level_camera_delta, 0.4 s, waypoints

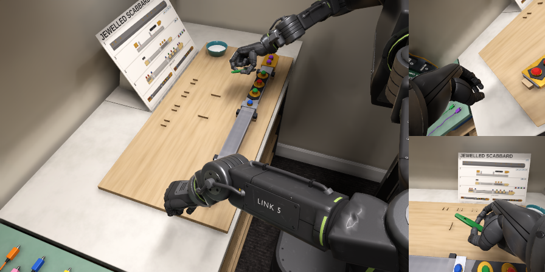R 90 606 870, -40 77 -50, -79 -2 61, 3, tips 16 27 90, 16 48 92, 5 38 53, -9 36 47, -18 35 42. L -59 617 382, 0 100 0, 93 0 -37, 4, tips 13 -31 104, 20 -48 105, 5 -48 105, -8 -34 55, -18 -33 49. Base. Camera 744, -2 71 70, 100 3 0

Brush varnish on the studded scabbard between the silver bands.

R527516609523489483497t500504499i501495497r500500501l500500500 L500500500500500500499t500500500i500500500m500500499r500500500l500500500 B500500500
